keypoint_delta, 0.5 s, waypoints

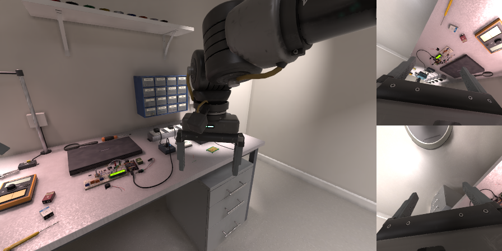R 45 209 311, 0 100 0, -99 0 15, 110. L -491 180 360, 35 85 40, -86 12 50, 110. Camera 1219, 0 33 94, 100 0 0

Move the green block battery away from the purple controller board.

R500500500500499500500500500 L433564506578404579530460517
